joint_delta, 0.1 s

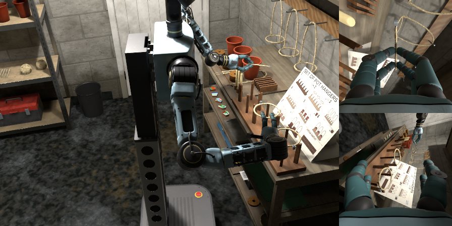R joints -7 52 -1 102 118 -78 -74, 391 -215 1010, 4 92 -39, 20 37 91, 112, tips 19 -66 131, 19 66 131, -19 66 131, -19 -66 131. L joints 20 91 -75 123 -50 -54 -24, 455 400 981, 95 12 -27, 20 42 89, 0, tips 18 9 130, 19 -7 131, -19 -7 130, -19 9 130. Torso joints 795. Base. Camera 50 -1322 1931, -3 81 -59, 100 -1 -7

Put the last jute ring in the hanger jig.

Rt500500500i500500500m500500500r500500500 L457457461470334427492500t500490496i500516492m500512495r500488494 B500500500
